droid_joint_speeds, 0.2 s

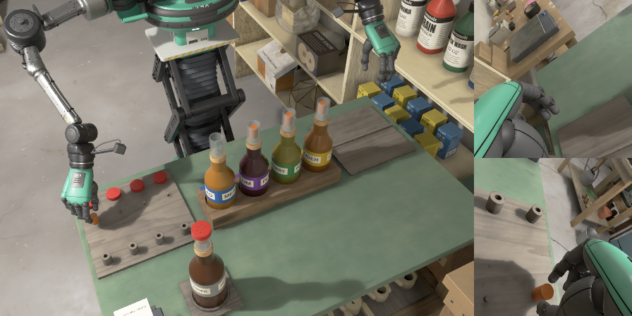R joints 80 80 -105 95 46 -44 71, 482 -493 46, -1 -1 -100, 86 -51 -1, 14, tips 15 26 124, 15 67 125, 6 43 74, -10 40 66, -21 39 60. L joints 99 76 -91 107 -109 64 -140, 521 341 257, 0 -1 -100, -100 -7 0, 53, tips 15 -13 124, 24 -80 126, 7 -81 125, -10 -40 66, -22 -40 59. Torso joints 341. Base. Camera 1367 -437 1043, -65 27 -71, 41 91 -3

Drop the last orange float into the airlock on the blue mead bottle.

[-0.04, -0.01, -0.01, -0.02, -0.04, 0.04, 0.04, 0.86, 0.000, 0.000, 0.000, 0.000, 0.000, 0.000, 0.000, 0.000, 0.000, 0.000, 0.000, 0.000, 0.000, 0.000, 0.000, 0.00, 0.00, 0.00, 0.00, 0.00, 0.00, 0.00, 0.45, 0.000, 0.000, 0.000, 0.000, 0.000, 0.000, 0.000, 0.000, 0.000, 0.000, 0.000, 0.000, 0.000, 0.000, 0.000, 0.000, 0.000, 0.000, 0.00]
